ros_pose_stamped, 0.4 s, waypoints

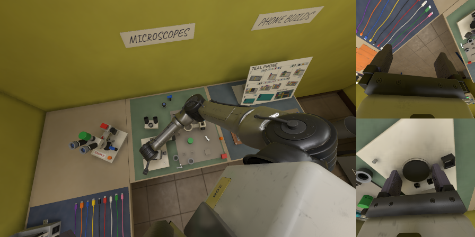R 359 -8 805, 0 0 -100, 82 58 0, 69. L 324 375 1142, 0 0 -100, 0 -100 0, 94. Base. Head -50 69. Camera 196 -43 1645, 23 -28 -93, -77 -64 0
right_pose: {position: {x: 0.3588, y: -0.0080, z: 0.8047}, orientation: {x: -0.461, y: -0.887, z: 0.000, w: 0.001}}
right_gripper: {position: 0.0688}
left_pose: {position: {x: 0.3244, y: 0.3753, z: 1.1425}, orientation: {x: 1.000, y: 0.000, z: 0.000, w: 0.000}}
left_gripper: {position: 0.0940}
base: {forward: 0.0000, left: 0.0000, turn_left: 0.000}
head: {pan: -0.873, tilt: 1.200}

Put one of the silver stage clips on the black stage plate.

right_pose: {position: {x: 0.2985, y: -0.0271, z: 0.8413}, orientation: {x: -0.667, y: -0.745, z: -0.001, w: -0.001}}
left_pose: {position: {x: 0.3248, y: 0.3750, z: 1.1424}, orientation: {x: 1.000, y: 0.000, z: 0.000, w: 0.000}}
head: {pan: -0.871, tilt: 1.199}
